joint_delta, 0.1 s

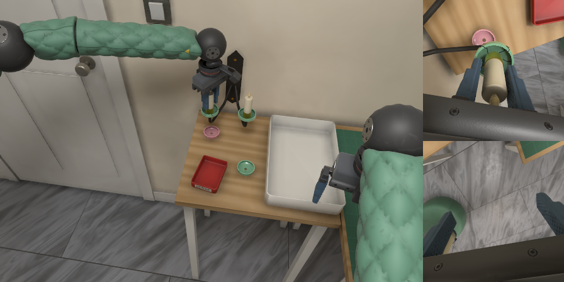R joints -33 88 60 102 93 -116 11, 545 -746 316, 0 0 -100, 0 -100 0, 110. L joints 107 -12 -111 52 -62 82 128, 864 -323 181, 0 0 -100, -93 37 0, 32. Torso joints 561. Camera 164 -612 852, 61 25 -75, 38 -93 0

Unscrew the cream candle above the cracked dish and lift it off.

L487506527502469512227500
